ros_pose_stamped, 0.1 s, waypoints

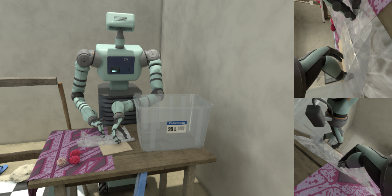R 452 -151 615, 59 29 -76, 77 9 63, 0, tips 11 36 105, 14 45 106, 5 38 53. L 537 -54 622, 51 42 -75, -69 72 -6, 52, tips 13 -8 104, 18 -73 105, 3 -72 105. Camera 1529 -192 1109, -93 26 -24, 26 97 2
right_pose: {position: {x: 0.4518, y: -0.1506, z: 0.6149}, orientation: {x: 0.593, y: 0.725, z: 0.317, w: 0.146}}
right_gripper: {position: 0.0000}
right_thumb: {thumb_x: 0.0109, thumb_y: 0.0364, thumb_z: 0.1052}
right_index: {index_x: 0.0139, index_y: 0.0448, index_z: 0.1060}
right_middle: {middle_x: 0.0054, middle_y: 0.0377, middle_z: 0.0529}
left_pose: {position: {x: 0.5370, y: -0.0537, z: 0.6224}, orientation: {x: -0.362, y: 0.863, z: 0.104, w: 0.336}}
left_gripper: {position: 0.0519}
left_thumb: {thumb_x: 0.0129, thumb_y: -0.0078, thumb_z: 0.1044}
left_index: {index_x: 0.0179, index_y: -0.0726, index_z: 0.1051}
left_middle: {middle_x: 0.0031, middle_y: -0.0719, middle_z: 0.1053}

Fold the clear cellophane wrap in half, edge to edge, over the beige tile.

right_pose: {position: {x: 0.4514, y: -0.1504, z: 0.6139}, orientation: {x: 0.599, y: 0.724, z: 0.311, w: 0.143}}
right_gripper: {position: 0.0004}
right_thumb: {thumb_x: 0.0142, thumb_y: 0.0508, thumb_z: 0.0998}
right_index: {index_x: 0.0168, index_y: 0.0294, index_z: 0.0998}
right_middle: {middle_x: 0.0054, middle_y: 0.0377, middle_z: 0.0528}
left_pose: {position: {x: 0.5361, y: -0.0290, z: 0.6226}, orientation: {x: -0.365, y: 0.857, z: 0.111, w: 0.346}}
left_gripper: {position: 0.0514}
left_thumb: {thumb_x: 0.0127, thumb_y: -0.0077, thumb_z: 0.1044}
left_index: {index_x: 0.0181, index_y: -0.0713, index_z: 0.1052}
left_middle: {middle_x: 0.0033, middle_y: -0.0718, middle_z: 0.1053}
